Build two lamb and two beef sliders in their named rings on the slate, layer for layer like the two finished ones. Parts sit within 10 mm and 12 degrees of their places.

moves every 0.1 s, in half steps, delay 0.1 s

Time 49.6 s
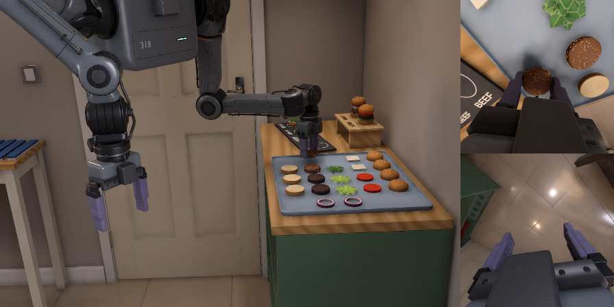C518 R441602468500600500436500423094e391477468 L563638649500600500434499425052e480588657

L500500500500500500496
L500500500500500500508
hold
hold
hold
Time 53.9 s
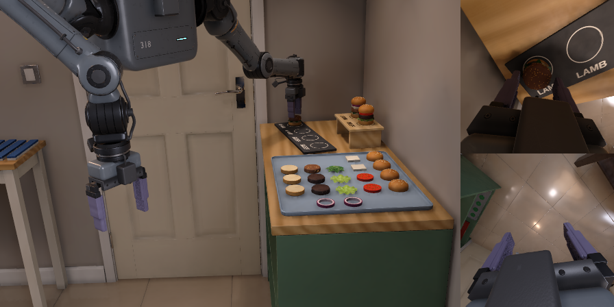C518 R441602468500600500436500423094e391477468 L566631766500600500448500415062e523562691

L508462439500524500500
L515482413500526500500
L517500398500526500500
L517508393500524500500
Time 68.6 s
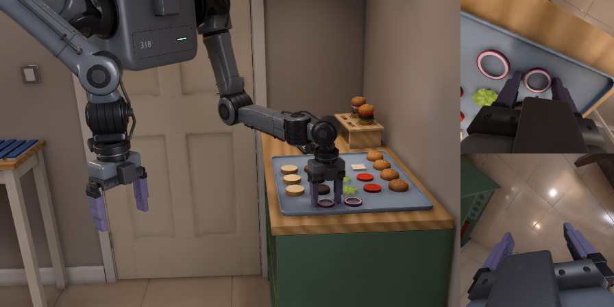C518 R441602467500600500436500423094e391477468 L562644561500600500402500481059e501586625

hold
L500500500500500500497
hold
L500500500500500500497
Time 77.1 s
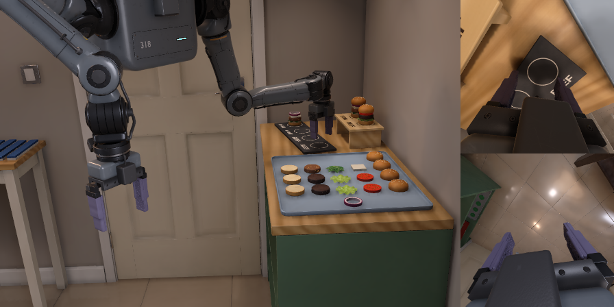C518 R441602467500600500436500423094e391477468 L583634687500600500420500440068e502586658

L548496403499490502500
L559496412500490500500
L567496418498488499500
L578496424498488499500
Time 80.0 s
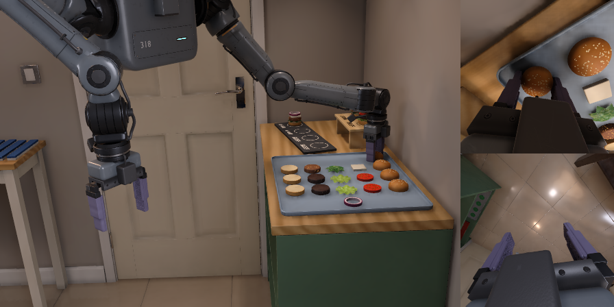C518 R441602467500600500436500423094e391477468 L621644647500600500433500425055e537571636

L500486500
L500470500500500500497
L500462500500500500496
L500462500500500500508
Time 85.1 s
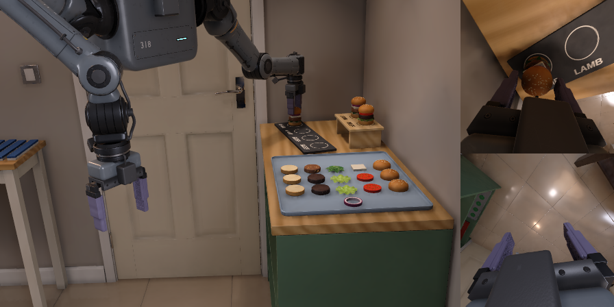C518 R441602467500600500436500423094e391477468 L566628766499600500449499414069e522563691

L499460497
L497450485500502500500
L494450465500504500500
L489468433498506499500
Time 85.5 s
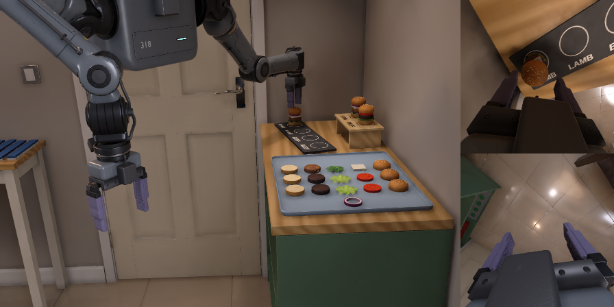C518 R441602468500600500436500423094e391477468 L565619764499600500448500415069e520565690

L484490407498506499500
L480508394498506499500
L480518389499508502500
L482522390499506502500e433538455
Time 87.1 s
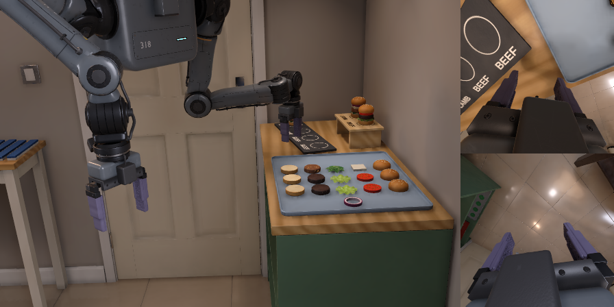C518 R441602467500600500436500423094e391477468 L550631671500600500433500426069e468586659

L482520395500506500500
L483518393500506500500
L483518393498506499500
L483518397498506499500
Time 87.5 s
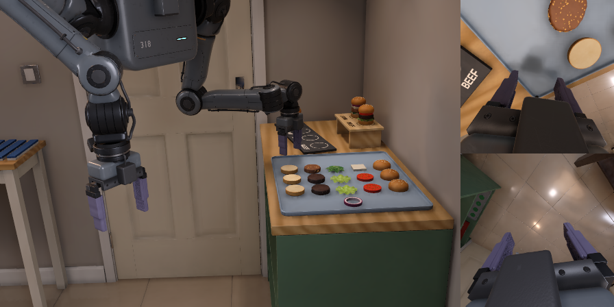C518 R441602467500600500436500423094e391477468 L547635647500600501429501430069e463584661

L484518403497506501500
L490512426
L494508451500502500500
L496504478
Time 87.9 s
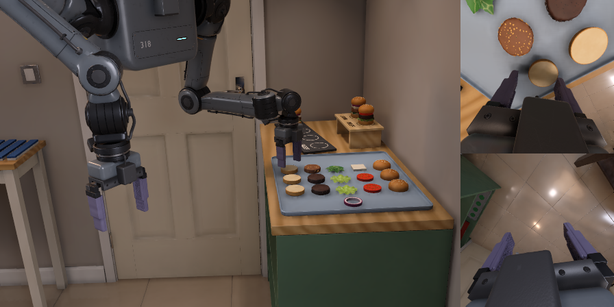C518 R441602467500600500436500423094e391477468 L544638629500600500427500432069e465584664

hold
hold
L500516500497500501497
L502530501499500502496
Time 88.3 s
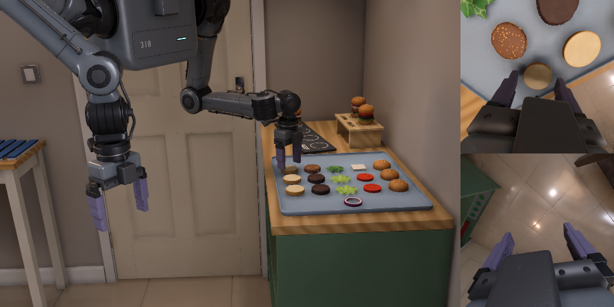C518 R441602468500600500436500423094e391477468 L543639627500600500426500432069e466584664

L499528497500500500500
L502516501
L501508503500500500497
L500502500
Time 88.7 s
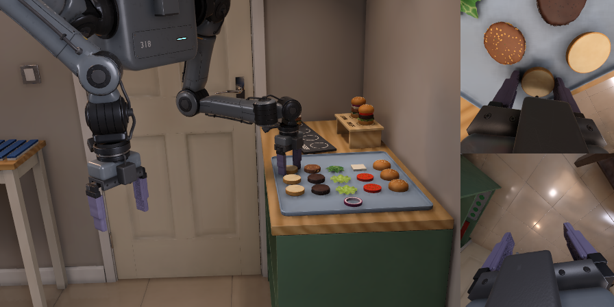C518 R441602468500600500436500423094e391477468 L543644627500600499426500432061e463585658

L500500500500500500497
hold
L500500500500500500497
hold
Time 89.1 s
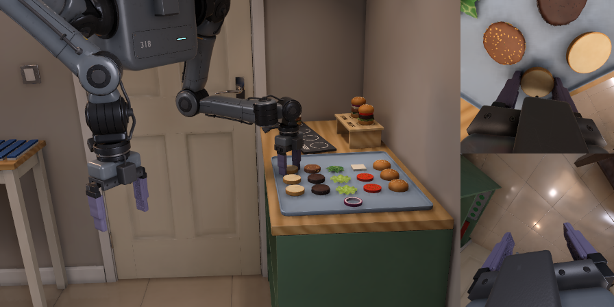C518 R441602468500600500436500423094e391477468 L543644627500600499426499432057e463585657

L500500500500500500497
hold
hold
L500498500
L500490500500500500497
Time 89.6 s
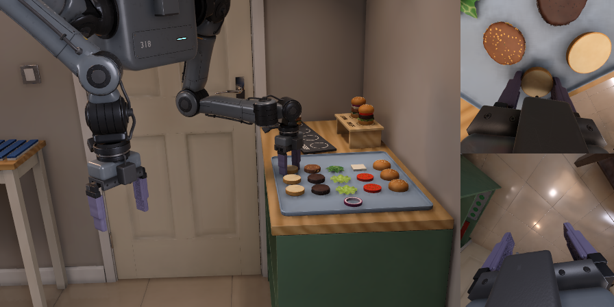C518 R441602467500600500436500423094e391477468 L543644627500600499426499432054e463585657

L500480500500500500496
L502474501500500500508
L500476500500500500508e518498530
L500486500
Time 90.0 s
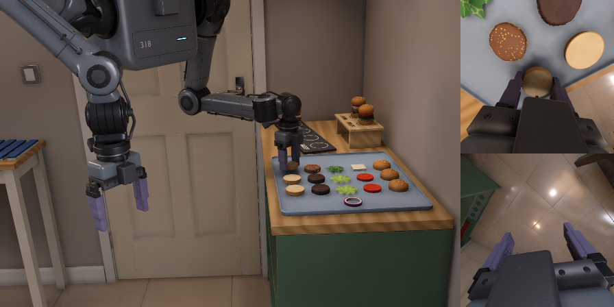C518 R441602468500600500436500423094e391477468 L543640627500600499426500432052e465584661

L500496500500500500508
hold
hold
hold
hold
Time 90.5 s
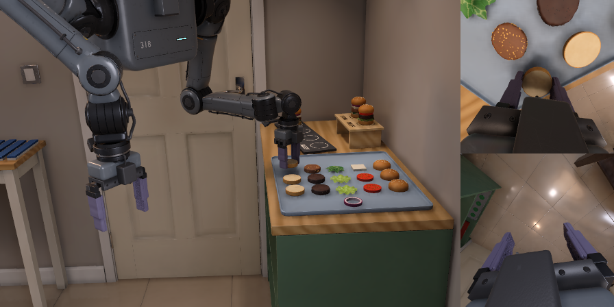C518 R441602468500600500436500423094e391477468 L543639627500600499427500432051e466584664

L504500518500500500508
L509498541
L517498569500498500500
L522500589500496500500
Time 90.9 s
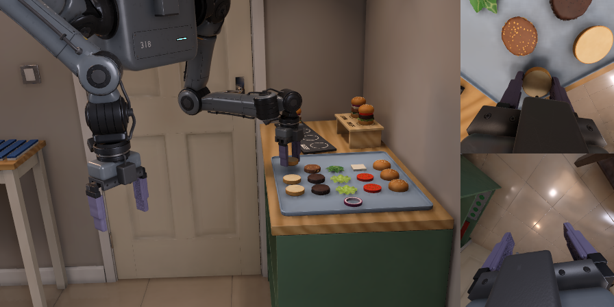C518 R441602467500600500436500423094e391477468 L545638633500600499427500432050e465584662

L525500600502494501500
L524498602503494499508
L525498605503496499500
L525500605502496501500
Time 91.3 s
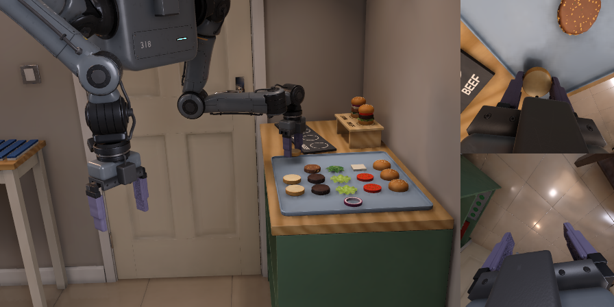C518 R441602468500600500436500423094e391477468 L550638655500600499429500429049e464586654

L528500604500496500500
L526498603501494498500e550508500
L525498605503494499500e553506511
L527498606502496501500e559504514
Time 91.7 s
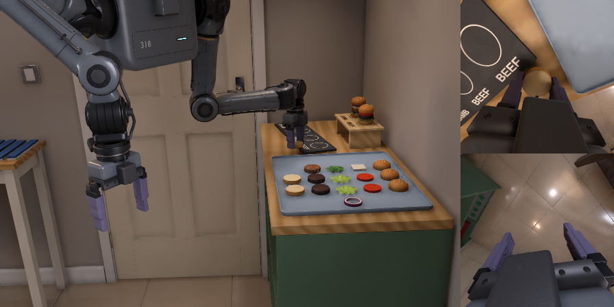C518 R441602467500600500436500423094e391477468 L555638679500600499432500427049e473588651

L526498603500496500500e561502517
L526498603503494499500e563498523
L524498602502494501500
L526498603502496501500
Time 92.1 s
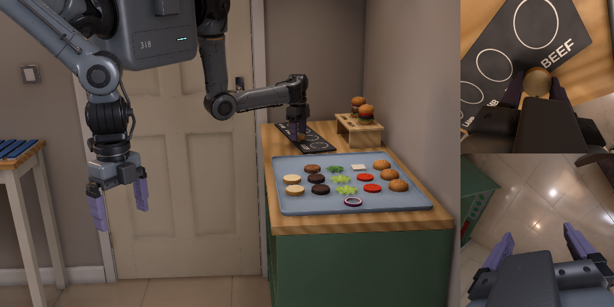C518 R441602467500600500436500423094e391477468 L561638702500600499435500424049e487588655

L526498603501496498500
L524498602501494498500
L524500599502494501500
L523502592502496501500
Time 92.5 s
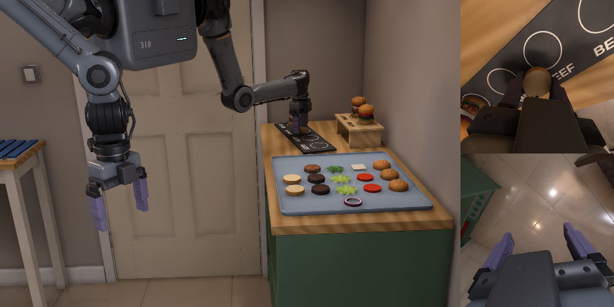C518 R441602467500600500436500423094e391477468 L566638725500600499438499422049e503585662

L519506574503496499500
L513514555503496499500
L508520532
L504520514
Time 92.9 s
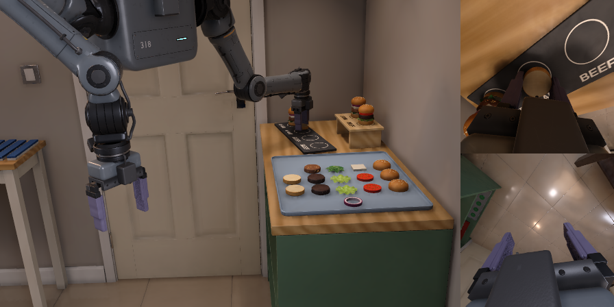C518 R441602468500600500436500423094e391477468 L570640740500600500440500420049e514579671

L500512504
hold
L500500500
hold
L501500498500498500521
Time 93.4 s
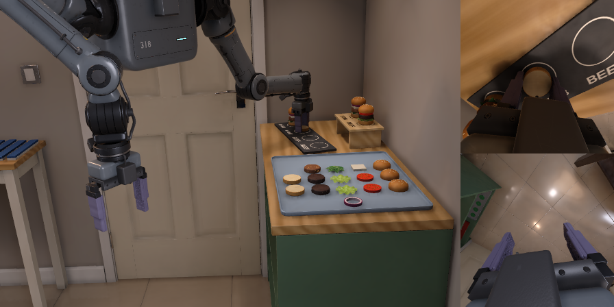C518 R441602468500600500436500423094e391477468 L570642741500600500440500420049e516578672

hold
L500500500500500500500
hold
hold
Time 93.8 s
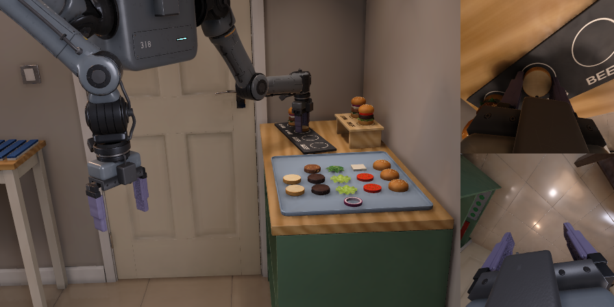C518 R441602467500600500436500423094e391477468 L570642741500600500441500420054e516578672

hold
L500496500
L501480498
L503464495
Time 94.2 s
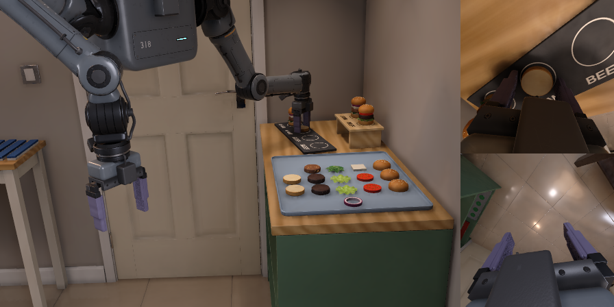C518 R441602467500600500436500423094e391477468 L570640740500600500441500420070e515578672

L507458479
L515460456500502500500
L526474427
L533490409499504502500
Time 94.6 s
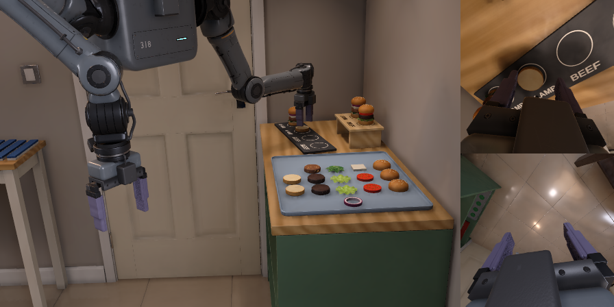C518 R441602468500600500436500423094e391477468 L573633733500600501440501420070e512579671

L537502402
L536506399498502499500e495510472
L535508398498502499500
L530508398
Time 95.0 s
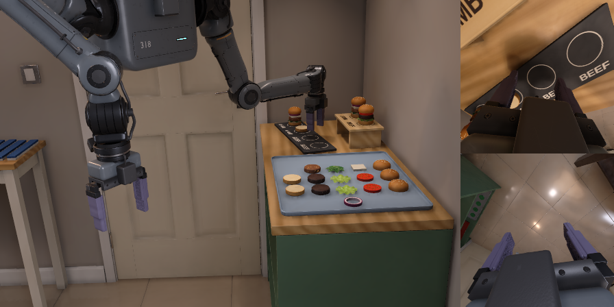C518 R441602467500600500436500423094e391477468 L581633711500600500438500421070e509582665

L524508397500502500500
L519508397500504500500
L513506396
L510506394498502499500
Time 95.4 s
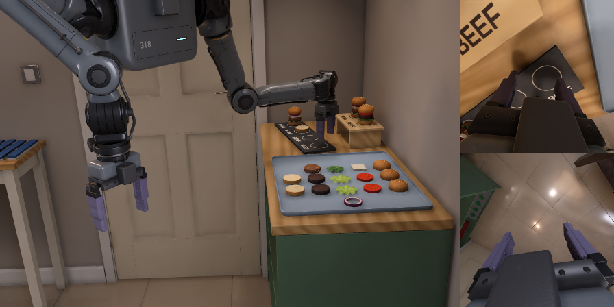C518 R441602467500600500436500423094e391477468 L586634688500600501437500423070e507585659

L503508394498502499500
L499508393
L495508395500502500500
L494506394498504499500
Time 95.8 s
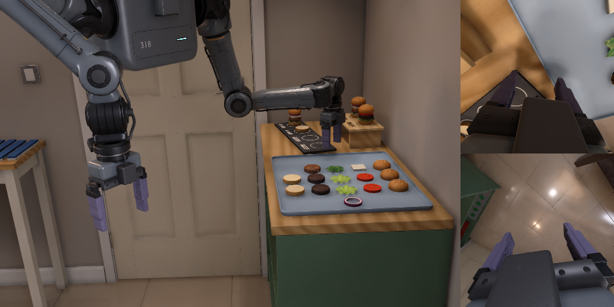C518 R441602467500600500436500423094e391477468 L587636664500600501436501423070e503586654

L489508394
L486508395499502502500e499502488
L484506398499502502500e505500491
L487504407
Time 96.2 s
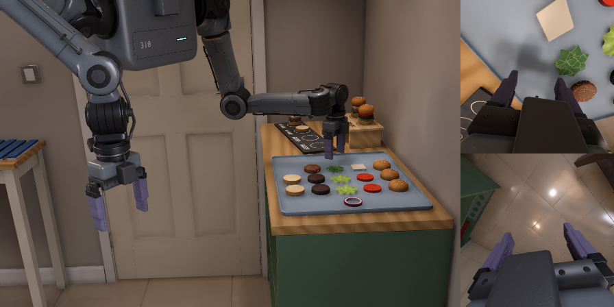C518 R441602467500600500436500423094e391477468 L584638640500600500434500425070e501587651

L489504428498502499500
L492504452
L496502478
hold
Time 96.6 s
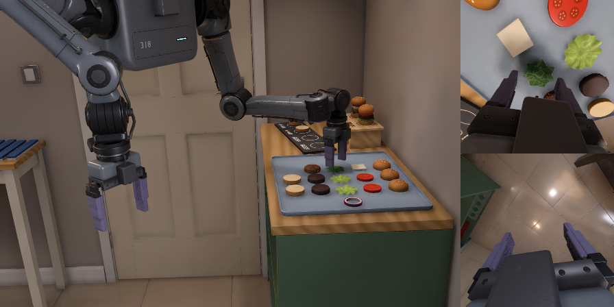C518 R441602467500600500436500423094e391477468 L582639626500600500433500425070e502587648

hold
hold
hold
L497516501502500501497
L497530501502502501496
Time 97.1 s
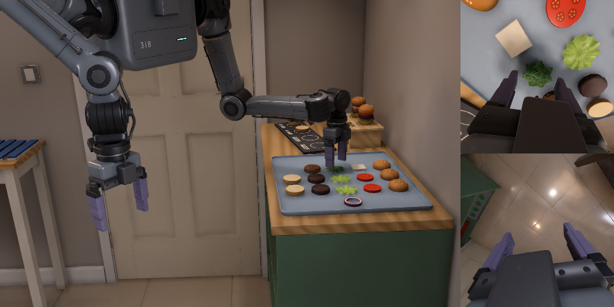C518 R441602467500600500436500423094e391477468 L582639626500600500433500425070e501587648

L498528499
L500516500
L499506502500500500497
L499502502
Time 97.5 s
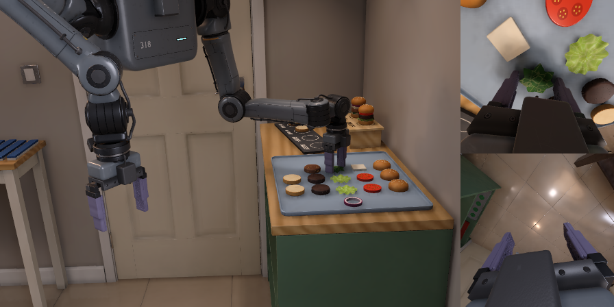C518 R441602467500600500436500423094e391477468 L582644626500600500433500426066e500588644

L500500500500500500497
hold
L500500500500500500497
hold
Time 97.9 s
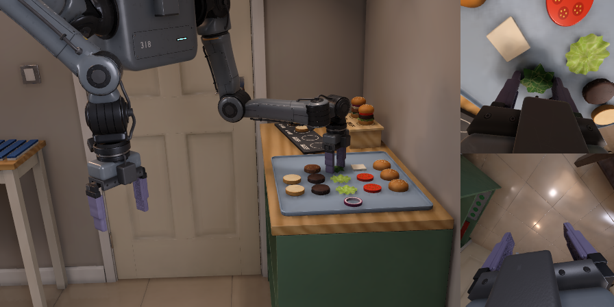C518 R441602467500600500436500423094e391477468 L582644626500600500433500426060e500588644

L500500500500500500497
L500500500
hold
L500500500500500500497
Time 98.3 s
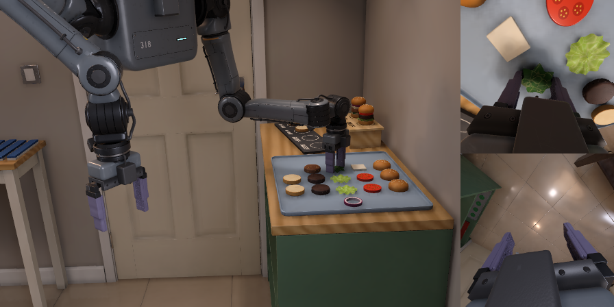C518 R441602467500600500436500423094e391477468 L582644626500600500433500426055e500588644

hold
L500498500
L500490500
L500482500
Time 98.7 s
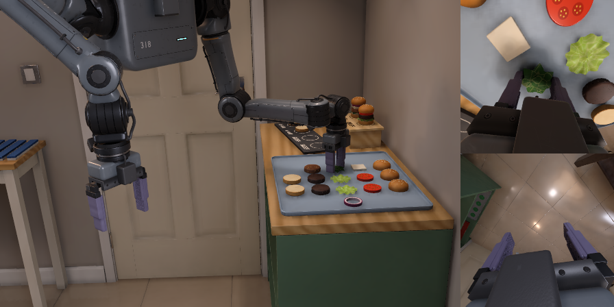C518 R441602467500600500436500423094e391477468 L582644626500600500433500426053e500588644

L502476501
L500474500
L500484500
L500496500
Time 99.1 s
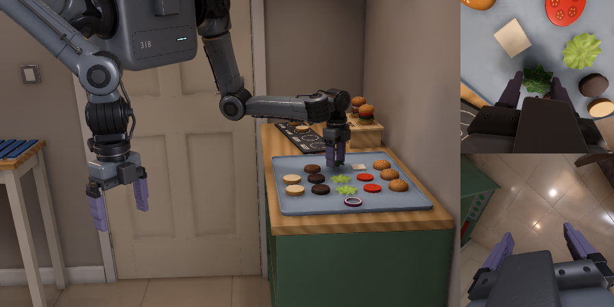C518 R441602468500600500436500423094e391477468 L582639626500600500433500426053e501587648

hold
hold
L498498520
L495498543
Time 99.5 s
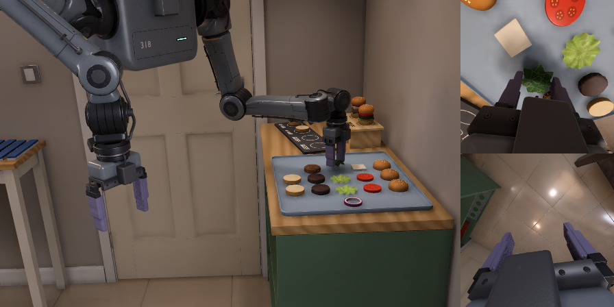C518 R441602467500600500436500423094e391477468 L582639627500600500433500426053e501587649

L491498570500498500500
L492496591500496500500
L491496600500494500500e484498525
L490496602500494500500
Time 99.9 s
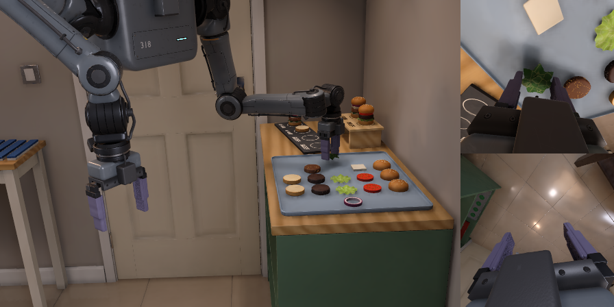C518 R441602468500600500436500423094e391477468 L580638644500600500434500425053e497588652

L491496604500496500500
L489496603500496500500
L489494603502494501500
L491494604502494501500
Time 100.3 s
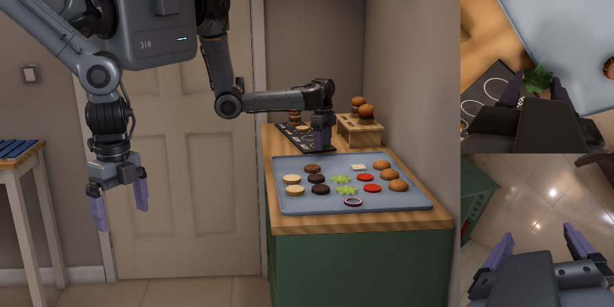C518 R441602467500600500436500423094e391477468 L578637667500600499437499422053e495588655

L490496606
L489496603501496498500
L489496603501494498500
L492494603502494501500
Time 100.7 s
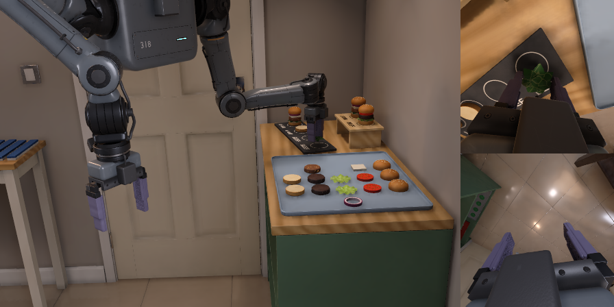C518 R441602467500600500436500423094e391477468 L575636690500600499440500420053e496587658

L492494603502494501500
L490494606
L489494603500496500500
L490496602501494498500
